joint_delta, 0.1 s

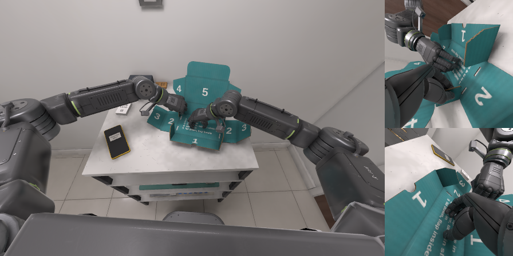R joints 61 32 -74 102 71 -55 -14, 484 2 864, 7 1 -100, 24 97 3, 32, tips 0 15 104, 18 59 105, 3 60 105, -10 59 102, -23 62 92. L joints 76 45 -88 97 97 -42 -65, 545 84 894, 43 -8 -90, 18 98 0, 0, tips 9 -33 104, 17 -43 104, 4 -44 105, -11 -44 102, -26 -41 92. Torso joints 696. Base. Camera 122 4 1357, 59 3 -81, 6 -100 0

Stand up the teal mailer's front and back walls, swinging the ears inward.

R494496492484496503491502t508500501i499504502m501500500l499499501 L496488472508440506542500t509478490i500509496m500507496r501503499l504501499 T499 B500500500
